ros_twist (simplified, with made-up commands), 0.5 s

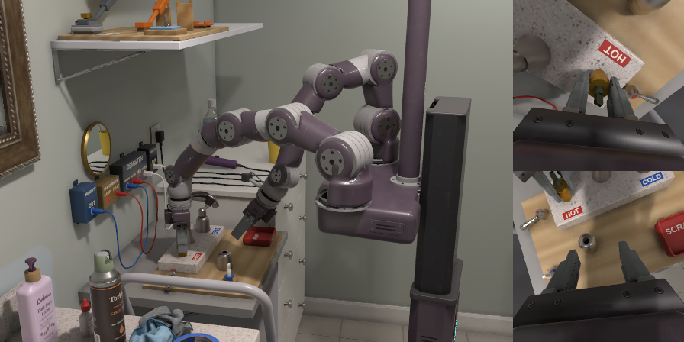R 402 -5 131, 60 -4 -80, -5 -100 1, 62. L 573 52 75, 0 1 -100, -55 84 0, 31. Base. Camera -240 1446 782, 36 -89 -29, -93 -38 -1

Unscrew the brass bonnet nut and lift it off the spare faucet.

right_twist: {linear: {x: 0.001, y: 0.001, z: 0.000}, angular: {x: 0.00, y: 0.00, z: 0.00}}
right_gripper: {position: 0.062}
left_twist: {linear: {x: -0.001, y: 0.000, z: 0.000}, angular: {x: -0.01, y: -0.01, z: -0.63}}
left_gripper: {position: 0.043}
cmd_vel: {linear: {x: 0.000, y: 0.000}, angular: {z: 0.000}}
